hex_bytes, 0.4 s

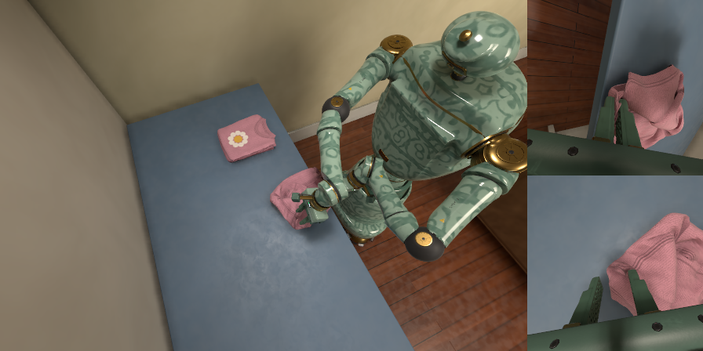R 119 867 279, -34 94 -8, -22 0 98, 36. L 253 933 371, -51 83 -22, -76 -56 -32, 5. Base. Camera 971, -2 89 46, 100 2 0

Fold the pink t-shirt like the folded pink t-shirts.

7AE77891F83188079BAC7800800800800800800FFF800800800
